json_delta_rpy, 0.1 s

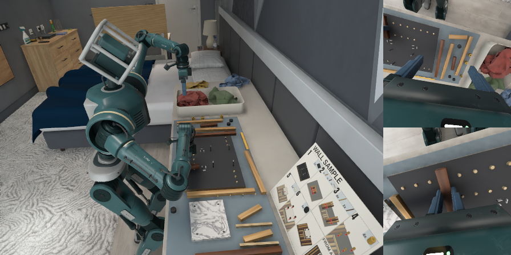R 331 -92 59, 0 1 -100, 1 100 1, 21. L 335 247 317, 0 0 -100, 0 100 0, 110. Base. Camera 352 -1030 858, 1 85 -53, 100 -4 -5

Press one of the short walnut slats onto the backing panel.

{"right": {"position": {"x": -0.5, "y": 0.7, "z": -2.6}, "grip": 0.00}}
